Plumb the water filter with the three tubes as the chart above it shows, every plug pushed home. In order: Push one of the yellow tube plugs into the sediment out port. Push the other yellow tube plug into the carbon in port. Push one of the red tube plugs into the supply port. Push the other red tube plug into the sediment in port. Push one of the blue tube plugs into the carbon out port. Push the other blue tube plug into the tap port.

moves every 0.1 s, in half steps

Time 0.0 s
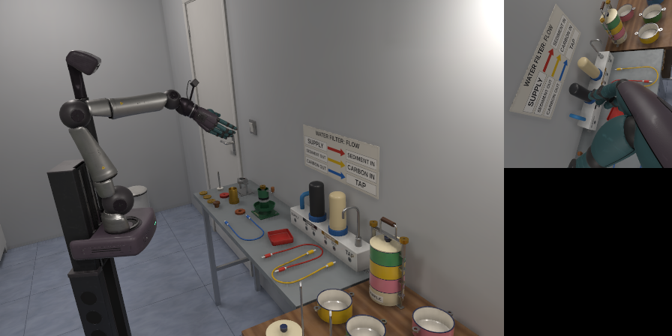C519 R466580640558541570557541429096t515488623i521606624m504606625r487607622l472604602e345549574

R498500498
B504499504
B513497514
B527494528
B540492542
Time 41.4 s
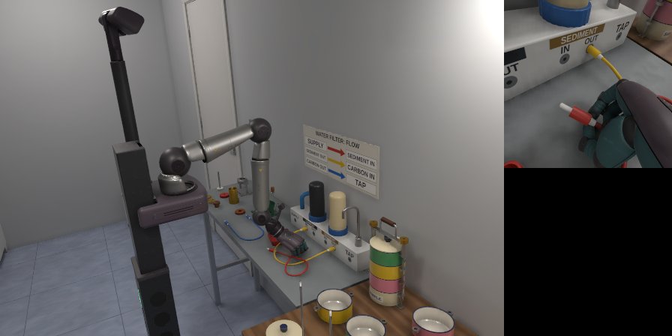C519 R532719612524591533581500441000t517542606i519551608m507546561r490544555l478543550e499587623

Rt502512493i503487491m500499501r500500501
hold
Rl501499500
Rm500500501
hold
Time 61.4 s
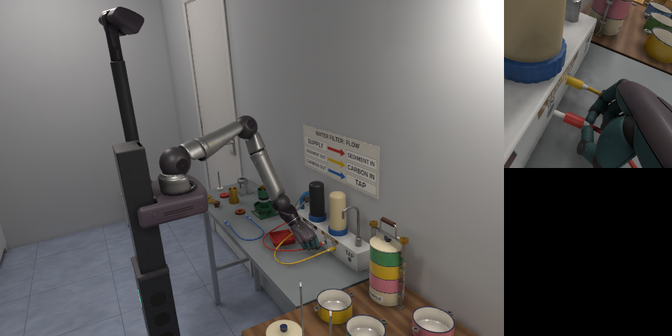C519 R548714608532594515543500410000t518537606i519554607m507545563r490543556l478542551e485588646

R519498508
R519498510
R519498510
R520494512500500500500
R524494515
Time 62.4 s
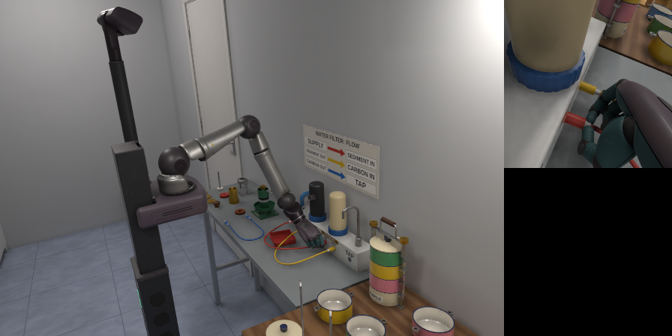C519 R553714611531594514542500409000t517538606i519554608m507545563r490543556l478542551e489587641

hold
R524494515
hold
hold
R511496506t504523484i505478483m500500501r500500501e497500504
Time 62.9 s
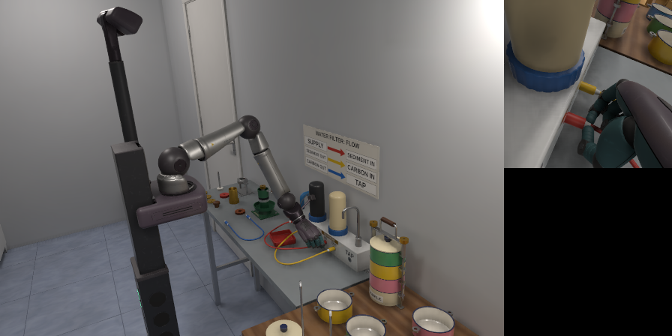C519 R553714611531594514542500409000t517538606i519554608m507545563r490543556l478542551e489587641

R499498496500500500500t502512492i502489492m500499505r500499502l501498502e492498509
R497498495t501498499i500505499m500499509r500499505l501498506e492500509
R495496495t500491502i498511500m500501508r500498505l501498507
R491478492t500490503i498512501m500500506
R480460488t500491502i498508501m500500504r500500502l500500503
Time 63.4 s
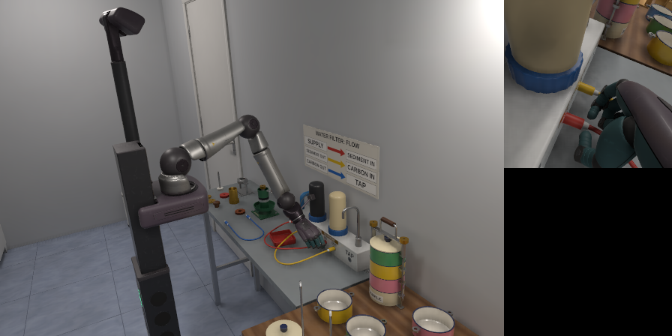C519 R552713610531594514542500409011t518529608i518565608m507544573r490541562l479539558e487587643

R469440490500498500500t500498499i499502500r500500502
R458434496500494498500r500500502l500500501
R446440518500484498500i500499500r500500502e449446533
R433452542503474496500i500499500r500500502e461442515
R422464567503464494500
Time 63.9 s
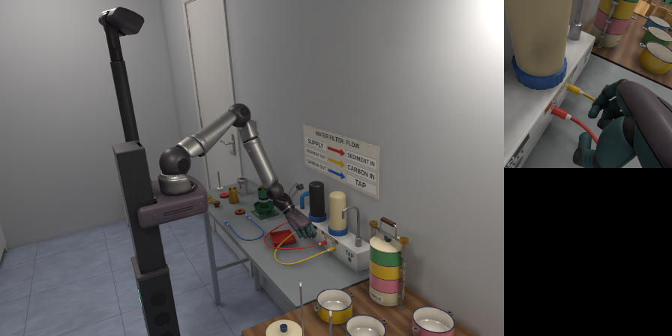C519 R542701614531593518550499414011t518528606i517566608m507544574r490541565l479539559e479575648

R410472585505454495500r500499501
R402478599507448495500r500499501
R395480604507444495500
R389486601505444497500
R386490596502444498500
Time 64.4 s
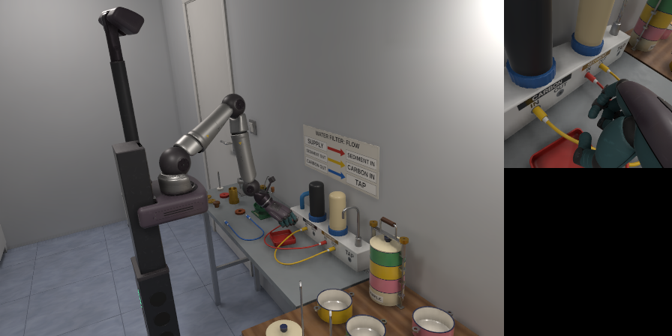C519 R521696635525592531579500439011t518529606i517565608m507544574r490540566l479539559e475565646

R382496594502444498500
R383496592502444500500
R381498589502444500500
R381498587500446500500e445502540
R380500587500446500500e441506542
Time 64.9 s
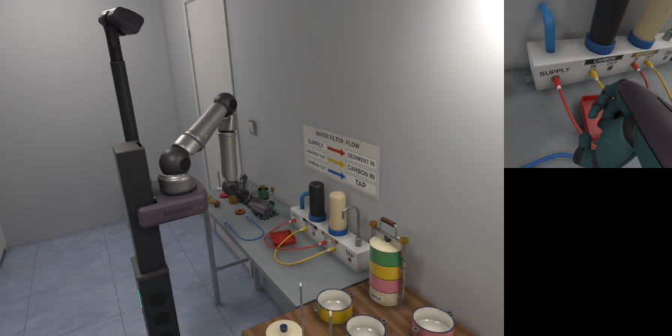C519 R495696656511592539597499475011t518529606i517565608m507544574r490540566l479539559e466564653

R380502587500446500500e437506541
R380506587500444500500e442510538
R380512585500444500500e442516538
R379522579500444502500e444524538
R380530573502446502500
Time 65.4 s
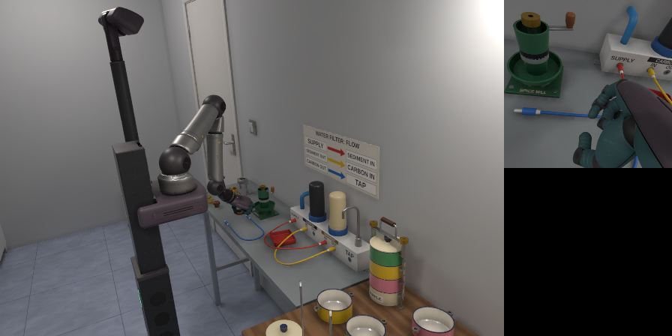C519 R469699675494592539599500516011t518529606i517565608m507544574r490540566l479539559e453566662

R388534562502450500500
R405534551502458500500
R425528539502468500500
R448520527500478500500
R467512514500486500500
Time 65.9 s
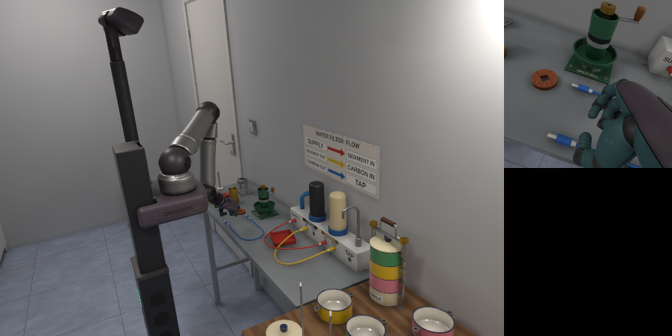C519 R452705685484592536591500541011t518529606i517565608m507544574r490540566l479539559e445573668

hold
R494500501
hold
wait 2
R499518496t500501500
R499540496t500505498i501495498m500500499r500500499l500500499
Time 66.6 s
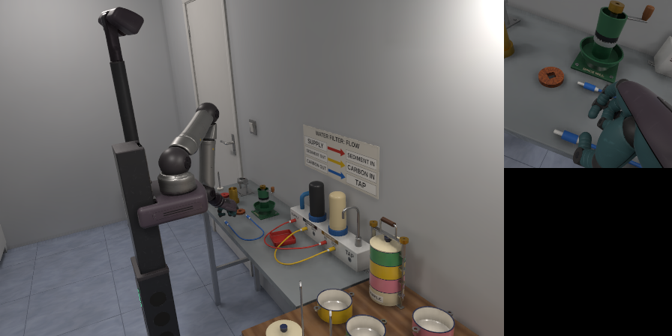C519 R450707686483592536590500543011t518529606i517565608m507544574r490540566l479539559e444575669

R499558494t500502500i500497500m499500500r499500500l501500500
R499564496502500500500t500506498i501494498m500500498r500500499l500500499
R498556498t500499501i500501501m500500501r500500501l500500501
R496546497t500504499i501495498m500500499r500500499l500500499
R496532499t500497501i500502501m500500501r500500501l500500501
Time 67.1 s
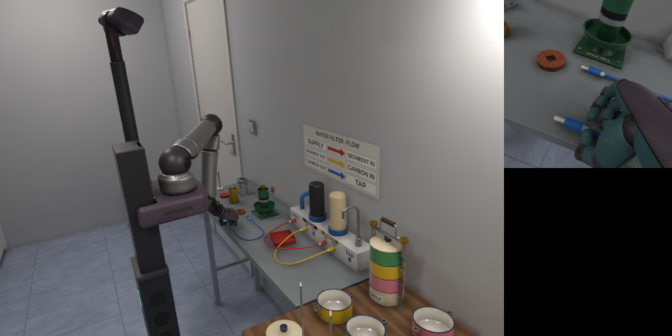C519 R450719685483591537590500543003t518534605i518560606m506544573r490540565l478539559e445588672

R498522500t500498501
hold
R500504498
hold
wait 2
Rt500505500i500495500
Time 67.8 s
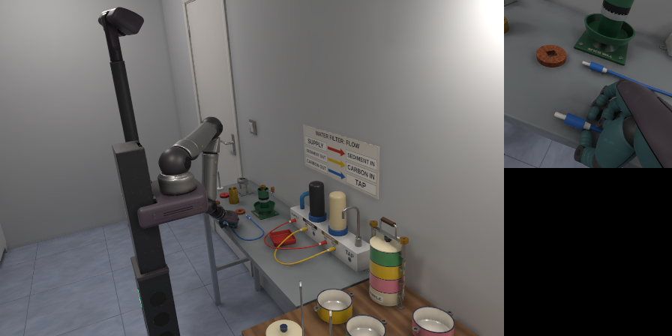C519 R450721686483591537590500543007t518531606i518563608m506544574r490540566l478539560e445591672

hold
Ri500495500
Ri501495500
Rt500501500i501495500
Rt500502498i501496498r500500499l501500499
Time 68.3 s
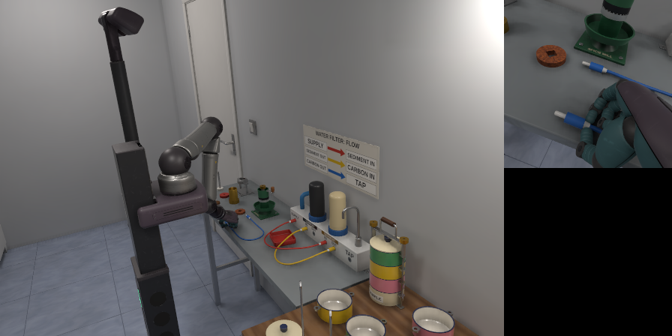C519 R450721686483591537590500543000t518535607i519556608m506544574r490540566l478539560e445591672

Rt502515491i503486490m500500497r500500497l501500497
R498500498t503524484i505478483
R498486498t502519488i504482488m500500497r500500497l501500497e492486500
R498464498t501513492i503487492m500500497r500500497l501501497e493460497
R505428497506502503500t501512494i502488494m500500497r500500497e501432486
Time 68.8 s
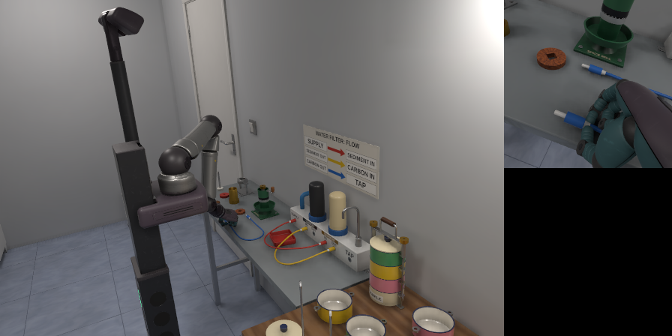C519 R450718686483591537591500543000t518537605i519554607m507544570r490540562l479540555e445589672

R513396498515506507500t501513493i502487493m500500497r500500497l500500498
R521370496524510511500i503486492m500500497r500500497l500500498
R525352495532514514500t501515492i502485491m500500497l500500498
R529344495536516515500t502518489i503483488m500500497r500501497l500501498
R529340495538520513500t503520487i505481486m500500497e532378421
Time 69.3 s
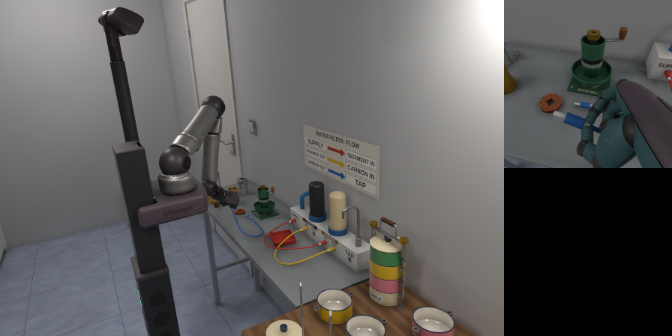C519 R455689686480581555594500534000t518537606i519554608m507544565r490540558l479540552e452567662

R529338497538522513500t503523485i505479484l500501499e515378413
R529338499539524511500t504525482i506477482m500501498r500501499l500501499e495378407
R531338500537526509500t504526480i506476480e481376399
R530340502533530506500r499502499
R532338502532532504500
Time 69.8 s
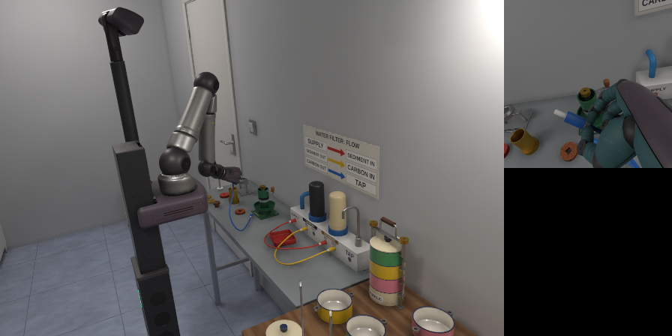C519 R462654687488562577599500515000t518538606i519554608m507545563r490542556l478542551e450540642

R532340502528534503500t504526481
R535340500526538503500
R539340499522540500500
R544342492518544499500
R552344483513548498500
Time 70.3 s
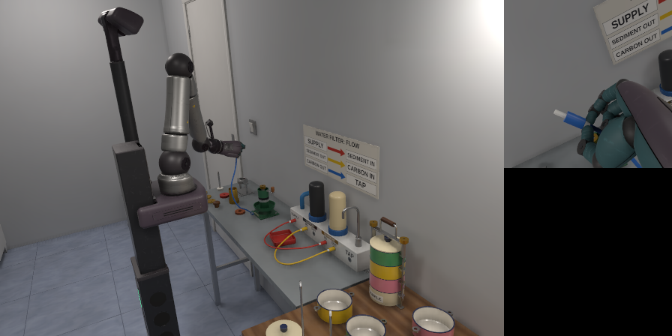C519 R471620687512548587599499486000t518538606i519554608m507545563r490543556l478542551e432520612

R561350471508552500500
R571358461504554501500
R580374444500554502500
R589390427497550504500
R597412411495546505500
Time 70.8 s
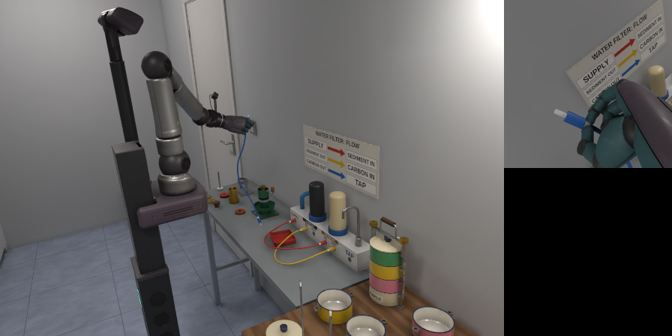C519 R489592677544547577587500450000t518538606i519554608m507545563r490543556l478542551e419516586

R603430396493542505500
R603448385493538505500
R605460378493534505500
R604470373495530505500
R604478371495528503500
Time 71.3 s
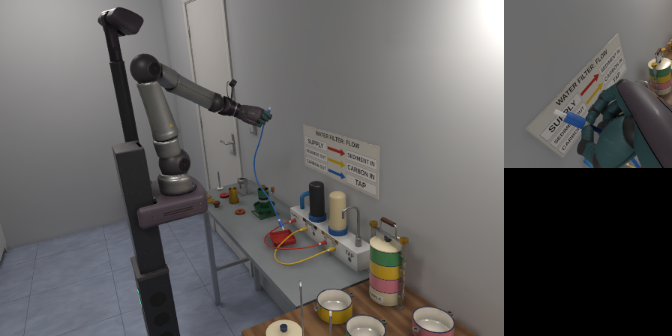C519 R511582652559552561571501430000t518538606i519554608m507545563r490543556l478542551e411517578

R602486369495526503500
R600492369495526503500
R601498367495524505500
R599506366495524505500
R597512366495522505500
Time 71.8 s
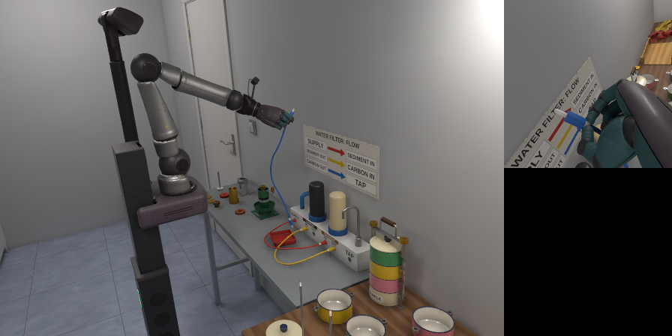C519 R533582623567557548558500418000t518538606i519554608m507545563r490543556l478542551e411517581

R595518365495524505500
R593524365497524506500
R591534367497526506500
R586548368497526506500
R581560373495528507500
